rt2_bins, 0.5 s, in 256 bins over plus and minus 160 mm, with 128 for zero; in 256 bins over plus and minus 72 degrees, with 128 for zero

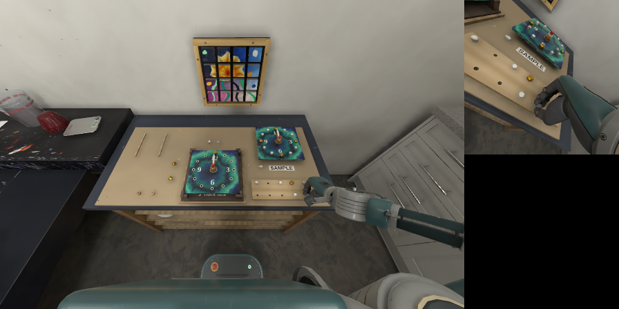R 369 -317 837, 1 1 -100, 100 0 1, 4, tips 15 33 124, 23 51 125, 6 54 125, -10 40 61, -21 40 56. Base. Head 0 54. Camera 125 -5 1454, 59 0 -81, 0 -100 0

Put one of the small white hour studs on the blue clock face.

0 132 137 143 128 128 128 255 128 128 128 128 128 128 128 128 128 128 129 125 128 128 126 128 128 128 128 128
